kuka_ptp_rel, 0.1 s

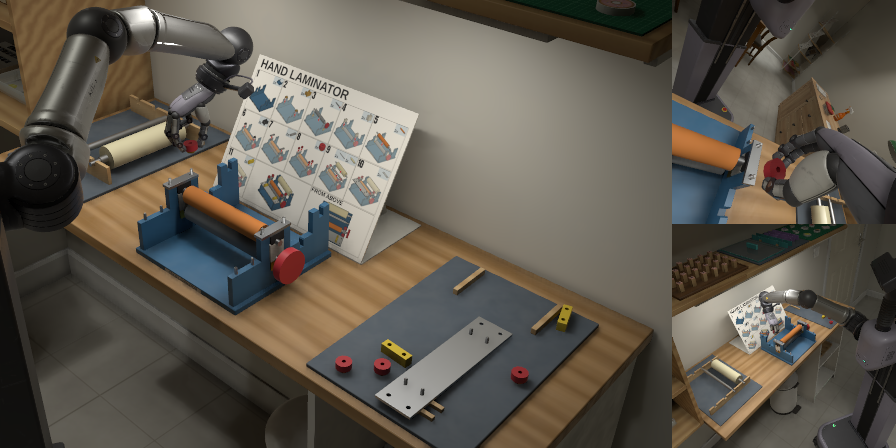R joints 123 17 -54 67 -127 102 22, 421 -412 1050, -1 0 -100, -6 100 0, 20, tips 13 22 104, 20 55 105, 5 54 105, -8 36 46. Torso joints 815. Base. Camera -1004 -232 1779, 80 -27 -54, -30 -95 2

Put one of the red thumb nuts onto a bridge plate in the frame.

PTP_REL {A1 -0.51, A2 0.15, A3 0.26, A4 0.03, A5 0.17, A6 -0.44, A7 -0.23}
GRIP(5.0)
